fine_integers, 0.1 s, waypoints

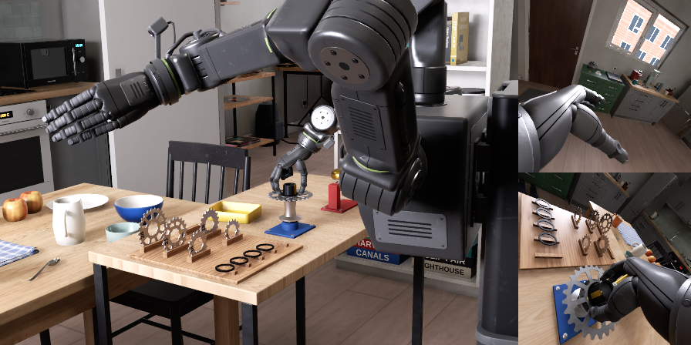R 481 -452 101, 0 0 -100, 87 50 0, 46, tips 12 10 104, 20 68 105, 5 69 105, -9 36 47, -18 35 43. L 450 405 425, 89 4 -45, 4 -100 0, 81, tips 13 10 103, 18 -89 104, 3 -89 105, -11 -90 102, -24 -88 86. Base. Camera -186 1182 567, 41 -88 -23, -91 -41 -3
48058,-45184,10108,-15699,-27158,-47,4584,1199,1018,10439,1990,6845,10517,496,6879,10515,-878,3578,4747,-1841,3490,4267,44962,40537,42455,-26500,-543,-16418,8060,1263,1030,10332,1775,-8899,10427,332,-8948,10526,-1057,-9013,10209,-2366,-8786,8575,0,0,0

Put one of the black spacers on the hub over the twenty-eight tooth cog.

48068,-45134,10415,-15677,-27120,-74,4940,1204,851,10437,1988,6877,10516,496,7186,10516,-887,3588,4735,-1764,3419,4344,44972,40514,42455,-26491,-550,-16435,8060,1263,1028,10332,1776,-8898,10428,332,-8947,10526,-1057,-9014,10208,-2365,-8786,8575,-7,33,4
